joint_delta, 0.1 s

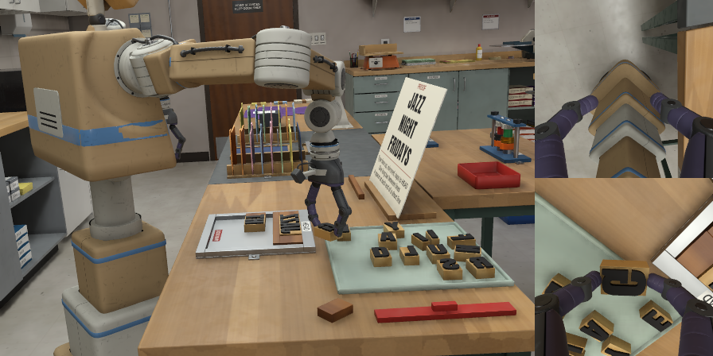R joints 107 77 -119 115 -77 -3 36, 284 -468 72, 0 -1 -100, 1 100 -1, 45, tips 0 -31 146, 0 31 146. L joints 116 46 -122 131 -69 3 -53, 299 298 117, 0 1 -100, 71 -70 0, 56, tips 0 37 146, 0 -36 147. Torso joints 503. Base. Camera -464 -1304 467, 57 79 -25, 80 -59 -6

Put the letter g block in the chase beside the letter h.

R500472497548507493336485t500512497i500484496 L498500499500501498499501t500500500i500500500 T501 B500500500
